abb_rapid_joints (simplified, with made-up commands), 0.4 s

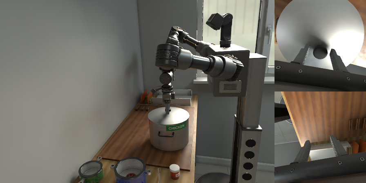R joints 123 26 -108 126 -70 22 -80, 420 -169 314, 0 0 -100, 100 0 0, 54. L joints 113 35 -114 133 -70 6 6, 402 233 225, 0 0 -100, 1 -100 0, 56. Torso joints 847. Base. Camera 298 1315 709, 25 -92 -31, -97 -23 -9
T_ROB_R: MoveAbsJ [122.6,25.8,-107.6,126.5,-70.5,22.0,-80.0], v10, fine, tool0;
T_ROB_R: g_MoveTo 54.5;
T_ROB_L: MoveAbsJ [112.6,35.3,-113.8,133.5,-69.8,6.4,6.0], v10, fine, tool0;
T_ROB_L: g_MoveTo 55.9;
Set_torso [847.1];
Set_base [0.0,0.0,0.0];

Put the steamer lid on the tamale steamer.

T_ROB_R: MoveAbsJ [122.7,25.8,-107.5,126.6,-70.5,22.1,-79.9], v10, fine, tool0;
T_ROB_L: MoveAbsJ [117.3,37.2,-111.8,134.3,-71.4,12.2,5.5], v100, fine, tool0;
